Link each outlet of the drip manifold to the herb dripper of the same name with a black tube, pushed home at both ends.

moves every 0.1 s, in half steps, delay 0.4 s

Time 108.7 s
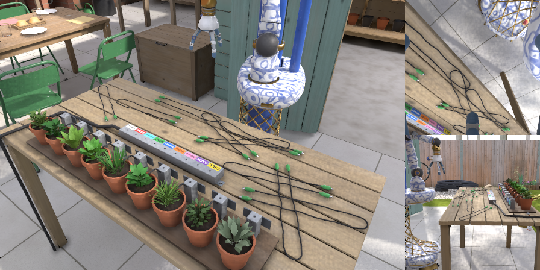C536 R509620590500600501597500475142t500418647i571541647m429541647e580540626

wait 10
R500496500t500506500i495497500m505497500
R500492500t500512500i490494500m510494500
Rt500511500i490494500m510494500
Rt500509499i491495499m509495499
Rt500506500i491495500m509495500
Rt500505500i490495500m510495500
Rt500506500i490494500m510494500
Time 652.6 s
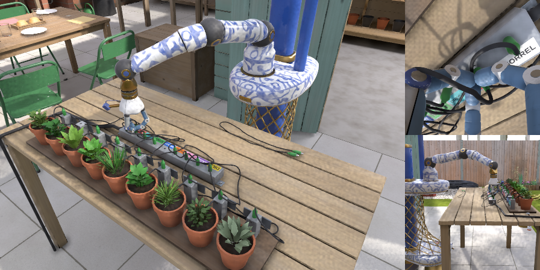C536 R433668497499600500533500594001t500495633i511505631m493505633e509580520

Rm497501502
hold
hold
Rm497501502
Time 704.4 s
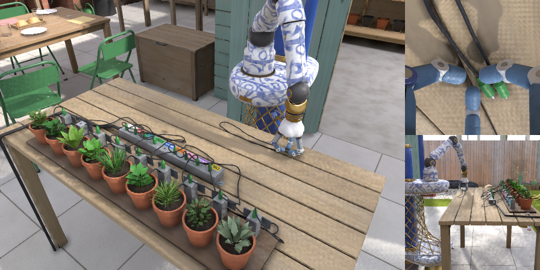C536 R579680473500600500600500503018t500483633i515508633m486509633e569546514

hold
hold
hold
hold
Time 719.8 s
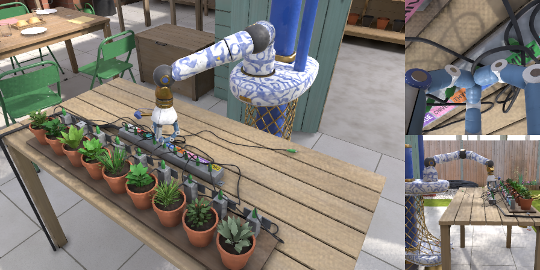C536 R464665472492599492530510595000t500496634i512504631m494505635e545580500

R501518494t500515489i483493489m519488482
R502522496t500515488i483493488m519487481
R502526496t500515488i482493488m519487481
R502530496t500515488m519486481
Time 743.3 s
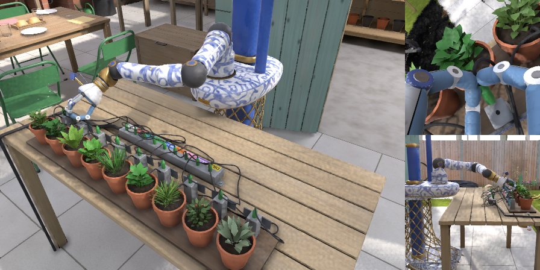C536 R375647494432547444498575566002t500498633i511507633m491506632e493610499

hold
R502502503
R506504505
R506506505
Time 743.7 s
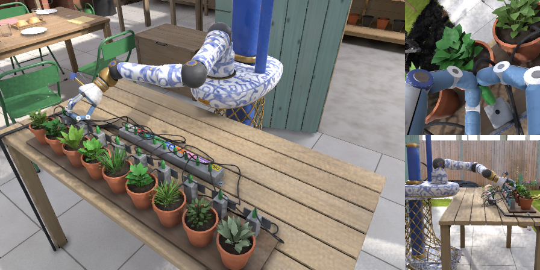C536 R375648494432547444498575566002t500498633i511507633m491506632e493610499

R505506504
R505508504
R504510502
R500510500
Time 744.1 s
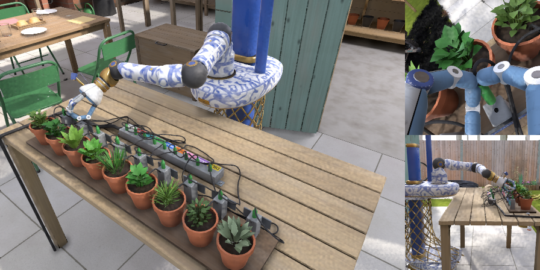C536 R375648495432547444498575566002t500498633i511507633m491506632e494611499

R499508498
R502508499
R502508499
R500508497
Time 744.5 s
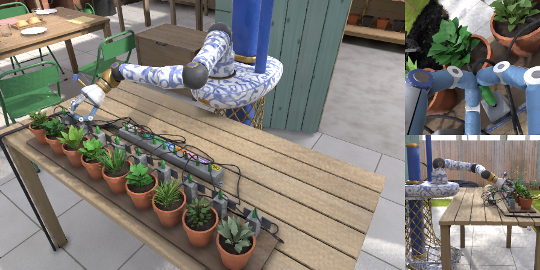C536 R377650495432547444498575566002t500498633i511507633m491506632e494612499

R500500500i496497497m504497497
Rt500504497i495497497
hold
hold
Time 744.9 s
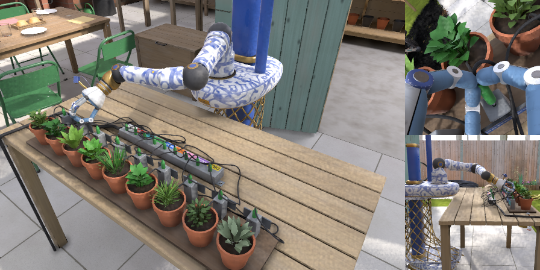C536 R377651495432547444498575566002t500497633i511507633m491506632e494613499

hold
hold
R500502503i496498498m503498498
Rt500503498i497498498
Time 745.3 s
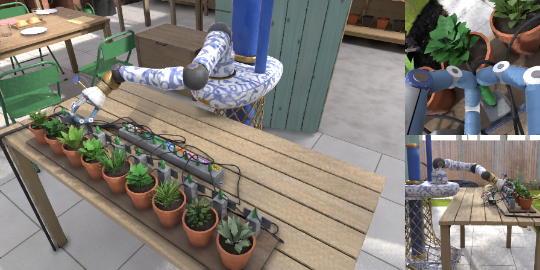C536 R377651495432547444498575566002t500497633i511507633m491505632e494613499

hold
Rt500504497i495497497m504498497
Rt500505497i495497496m505497497
Rt500505496i494496496m506497496
R500502500500500497500t500506496
R503502500509498489500t500505497
R504502502518498480500i495497497m504498497
R504500502523498474500t500504497i496498497m504498498
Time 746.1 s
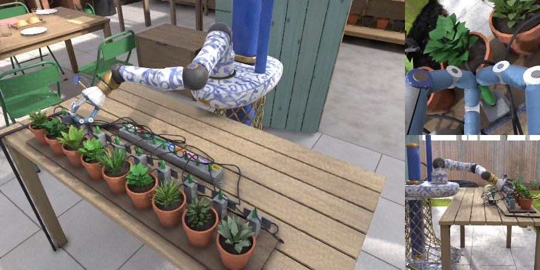C536 R376652495432547444498575566002t500497633i511507633m491505632e494613499

R505500504523496471500m503498498
R505500504523494474500
R505500504523492474500t500504498m503498498
R505502504525492473500i497499498
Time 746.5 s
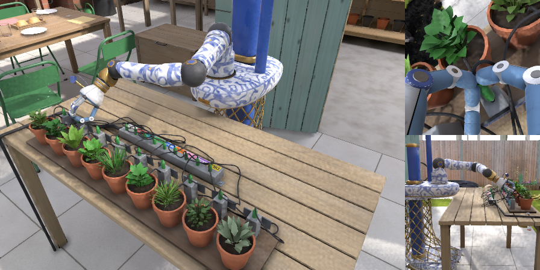C536 R377652495438558448505569572002t500497633i511506633m491505632e493609499

R503502505526490474500
R505504504526488474500
R505504504526488474500m502499498
R505506504527488476500t500503498e458504523
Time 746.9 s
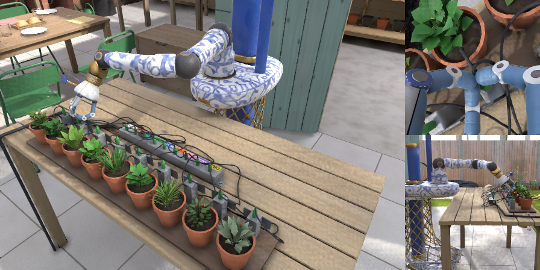C536 R379652496454578457513554583002t500497633i512506633m491505632e487603501

R504508502528486477500
R501510502528484477500
R500512500528482477500
R499514498528480477500
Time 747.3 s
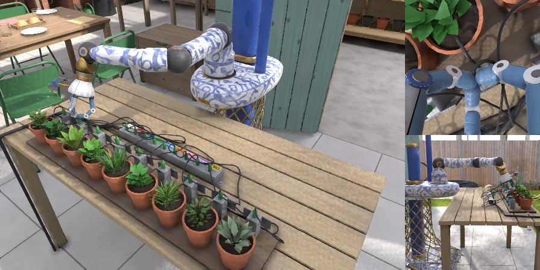C536 R380653497475593473514531594002t500497633i512506632m491506632e477600506

R499514498526480481500
R500514500516488488500
hold
hold
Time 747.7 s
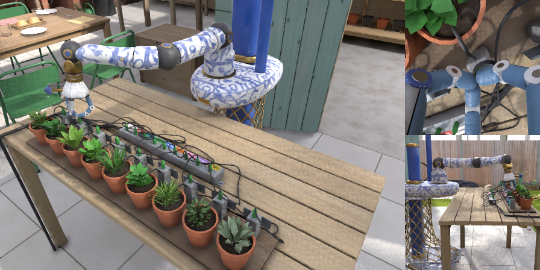C536 R381654498491599489507512599002t500497632i512506631m491506632e469599512

R501510502
hold
Rt500504499i495498499m504497498
R500512497t500509495i489494494m510494493
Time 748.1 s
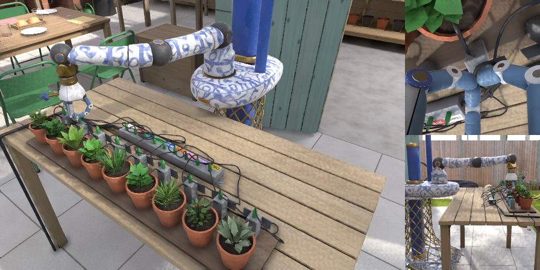C536 R381654498498600498500502600002t500497632i512506631m491506631e461598519

R500514497t500511493i486493492m513492491
R500518497i486492491m513492490
R499522498t500511492i485492490m514491489
R500528500i485491490
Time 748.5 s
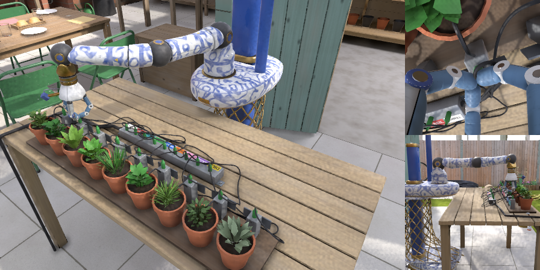C536 R381654498498600498500502600002t500498632i512506631m491506631e461598518

R500532500t500512492i484491490m515491489
R500534500t500512491i483491489m516490488
R499536498
Rt500512492i483490489m516492488
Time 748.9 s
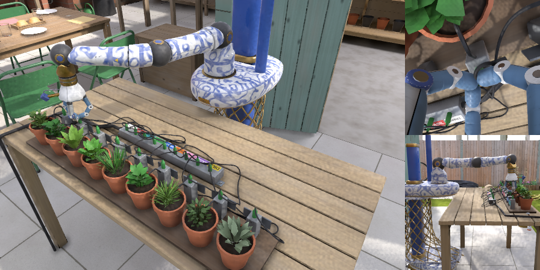C536 R381655498498600498500502600002t500498631i512507630m491506631e461599519

R500526500t500512491i483489489
Rt500513491m517492487
Ri482488488m517491486
R500524500i482489488m517491487
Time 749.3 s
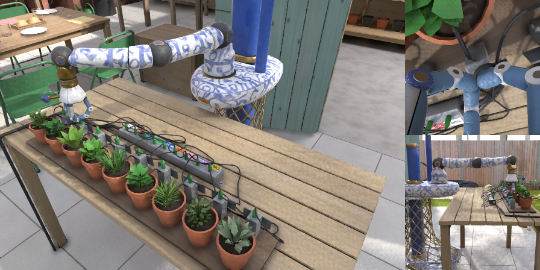C536 R381656498498600498500502600000t500499630i511507629m492503630e461599519

R500518500t500500502i493495501m507498500
R500512500t500470516i520510516m479514515
R503508500t500446517i538521516m458526516
R502504499t500443512i548527516m455530513
R499504498t500464501i552529508m467520503
R498494501i539521497m486508500
R501490504t500496499i528515494
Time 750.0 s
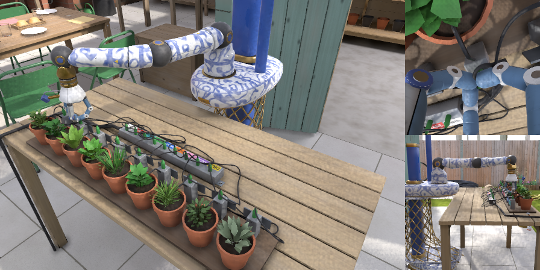C536 R381656498498600498500502600014t500484641i511507632m485506638e461599519

R502486506i505503499
R506478508i488493503m501500500
R511472512i484491504
R520466515i488493502
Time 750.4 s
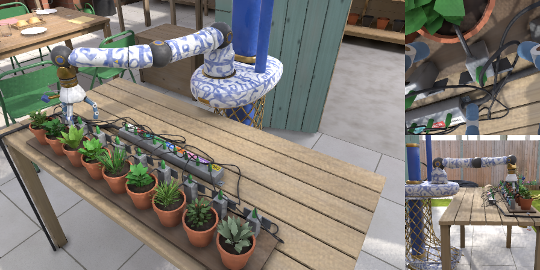C536 R381656498499600498500502600114t500438647i561535646m446531647e461599519

R533458518498498501500
R560440516492494506500e581484444
R587422511485492513500e609476432
R603414503482490516500e624450440
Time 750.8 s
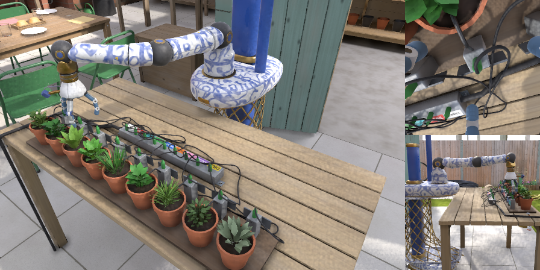C536 R382651500499600498500502600115t500437646i561535646m445532647e463597517

R607418495482488516500e628438455
R606424490483488517500e627450468
R608424486483490517500e625462479
R609426483483490517500e621470490
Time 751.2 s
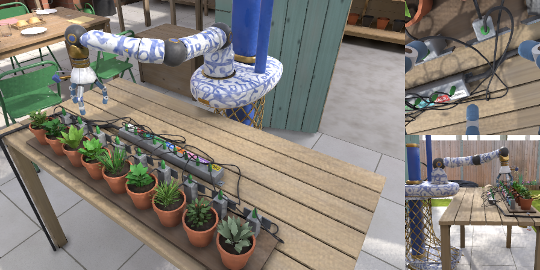C536 R394638502493599491496509600111t500437647i555532646m446532647e479593505

R608428482483490517500e623470500
R611428480481490518500e638456517
R610428478482488520500
R609430476482488520500
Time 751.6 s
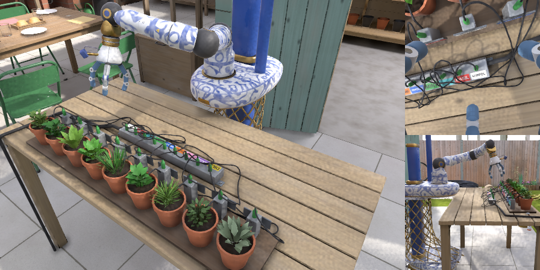C536 R420618499478594473484524596111t500437647i555532646m446532647e514580497

R607432475482490520500
R609430473484492522500e618528538
R611430472483492524500e620528554
R608432469481490526500e622526570
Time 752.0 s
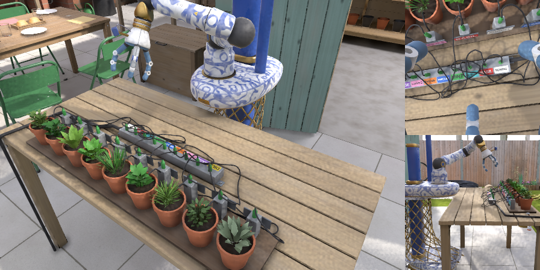C536 R441604495468586460473532591111t500437647i555532646m446532647e536574500

R603436473482490523500
R578452478487494517500
R548472485493496510500e543518536
R520488493e522500521
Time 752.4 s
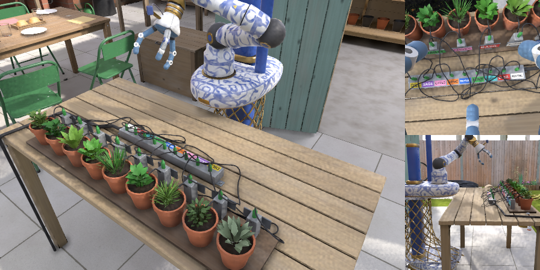C536 R464589488457573447461538584111t500437646i555532646m446532647e563578509

Re506494508
R499500498500500500500
hold
hold
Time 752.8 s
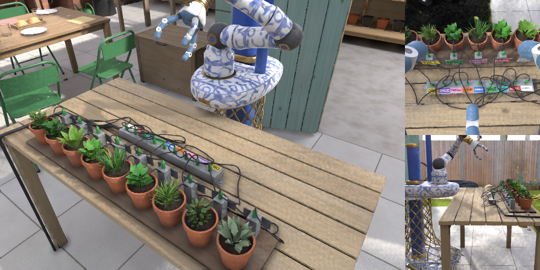C536 R481578483450561438451540578111t500437646i555532646m446532647e580585521

hold
hold
hold
hold
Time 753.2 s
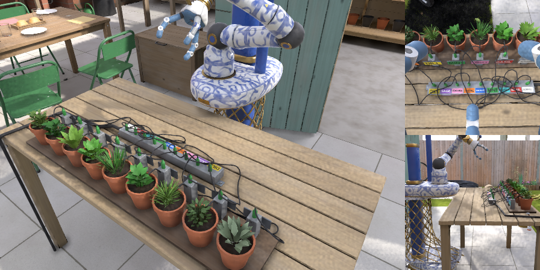C536 R482577483450560438451540577111t500437646i555532646m446532647e581584522

hold
hold
hold
hold
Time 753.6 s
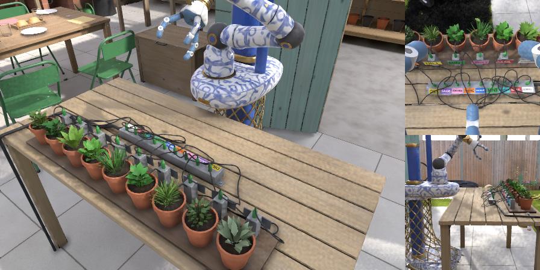C536 R482577483450560438451540577111t500437646i555532646m446532647e581584522

hold
hold
hold
hold
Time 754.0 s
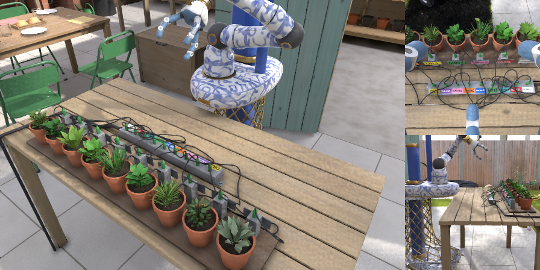C536 R482577483450560438451540577111t500437646i555532646m446532647e581584522

done
